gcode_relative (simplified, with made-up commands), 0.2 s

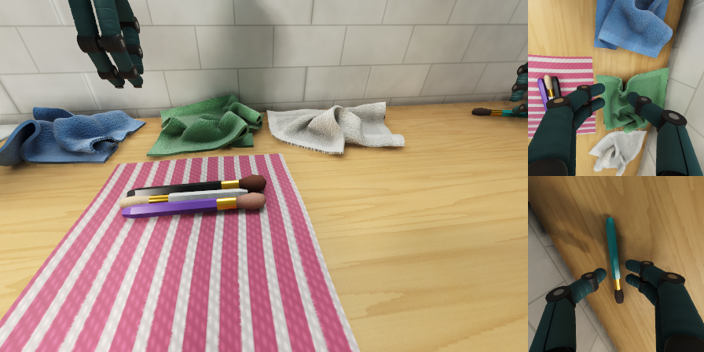R 558 -641 919, 23 -17 -96, -87 41 -29, 26, tips 0 -22 145, 12 21 146, -12 21 146. L 557 98 1005, 14 0 -99, 99 -6 14, 30, tips 0 24 146, 12 -23 147, -12 -23 147. Base. Head -11 35. Camera 195 -17 1059, 80 -16 -57, -19 -98 0

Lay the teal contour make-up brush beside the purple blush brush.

T1 G91 G1 X1.8 Y-1.0 Z-6.3 A0.0 B0.0 C0.0 S26.3
T2 G91 G1 X0.0 Y0.0 Z0.0 A0.0 B0.0 C0.0 S30.5
